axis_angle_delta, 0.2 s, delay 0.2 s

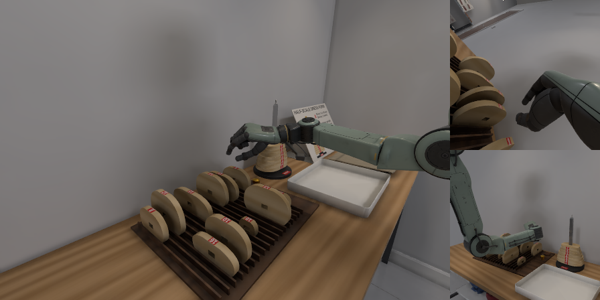R 671 -25 169, 71 20 -68, 44 63 64, 12, tips 20 34 148, 20 78 150, 8 53 89, -13 48 80. Camera 285 552 416, 57 -76 -31, -81 -59 -2

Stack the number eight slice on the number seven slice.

position: 2.7 9.0 0.4; rotation: -0.56 0.48 0.68 16.8; gripper: 1.1; thumb: 0.0 0.1 0.0; index: 0.0 -0.1 0.0; middle: 0.0 0.0 0.0; ring: 0.0 0.0 0.0
